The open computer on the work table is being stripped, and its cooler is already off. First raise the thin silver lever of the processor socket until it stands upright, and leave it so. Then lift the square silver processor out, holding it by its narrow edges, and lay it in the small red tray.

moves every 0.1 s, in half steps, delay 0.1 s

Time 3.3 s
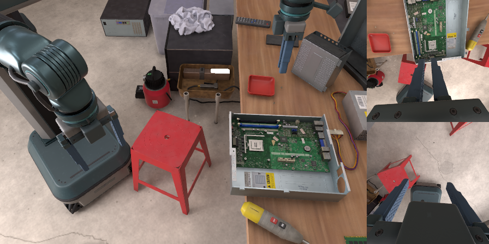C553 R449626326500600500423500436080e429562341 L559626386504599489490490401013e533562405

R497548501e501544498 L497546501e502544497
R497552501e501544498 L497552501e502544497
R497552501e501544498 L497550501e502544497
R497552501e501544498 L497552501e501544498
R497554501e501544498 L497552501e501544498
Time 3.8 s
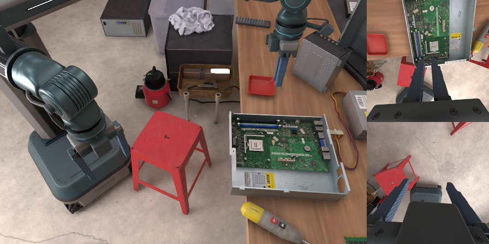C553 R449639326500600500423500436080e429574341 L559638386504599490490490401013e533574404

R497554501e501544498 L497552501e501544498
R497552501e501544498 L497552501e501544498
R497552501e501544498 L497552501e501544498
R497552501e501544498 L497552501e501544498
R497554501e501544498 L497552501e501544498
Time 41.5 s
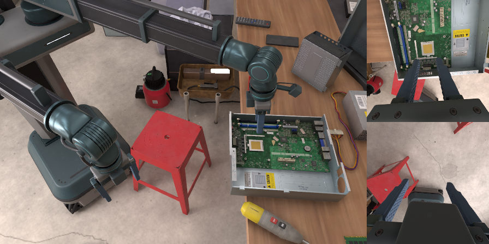C553 R449671326500600500423500436080e429608341 L549671373512599499491500400034e520608388

hold
hold
hold
hold
hold
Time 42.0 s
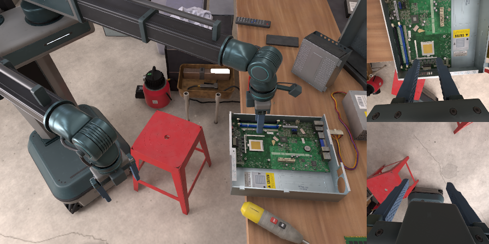C553 R449671326500600500423500436080e429608341 L549671373512599499491500400034e520608388

hold
hold
hold
hold
hold
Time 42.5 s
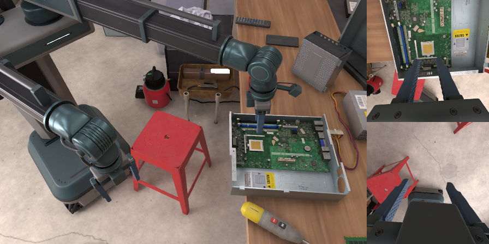C553 R449671326500600500423500436080e429608341 L549671373512599499491500400034e520608388

done
